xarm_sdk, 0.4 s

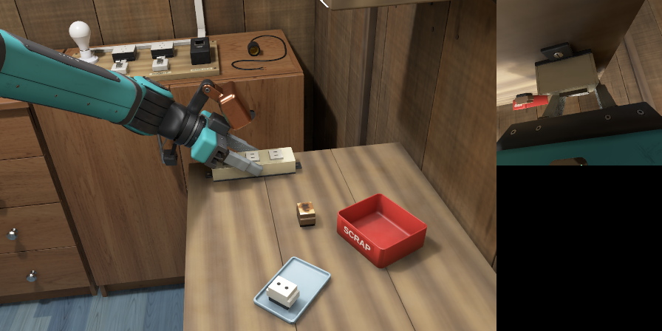R 670 18 823, 58 -56 -59, 69 73 0, 50. Camera 137 -481 1290, 60 58 -55, 66 -75 -6
arm.set_servo_cartesian([670.1, 17.6, 823.4, -179.9, 53.8, 136.6])
arm.set_gripper_position(383)

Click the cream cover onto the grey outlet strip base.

arm.set_servo_cartesian([669.7, 17.8, 824.1, -179.8, 53.8, 136.6])
arm.set_gripper_position(498)
